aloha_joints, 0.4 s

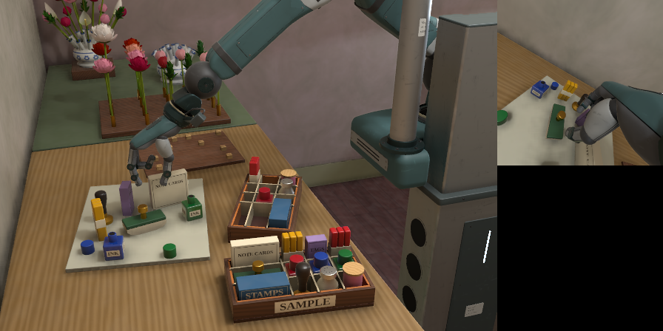R joints -88 42 87 11 13, 65 681 114, -13 6 -99, 21 98 4, 22, tips 15 21 124, 15 72 125, 7 44 74. Torso joints 618. Base. Camera -974 740 637, 87 -23 -44, -26 -96 -2
[-1.531, 0.733, 1.520, 0.194, 0.220, 0.23, 0.015, 0.021, 0.124, 0.015, 0.072, 0.125, 0.007, 0.044, 0.074, 0.618, 0.000, 0.000, 0.000]

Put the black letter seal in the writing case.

[-1.498, 1.004, 0.976, 0.499, 0.053, 0.22, 0.015, 0.021, 0.124, 0.015, 0.072, 0.125, 0.007, 0.044, 0.074, 0.618, 0.000, 0.000, 0.000]
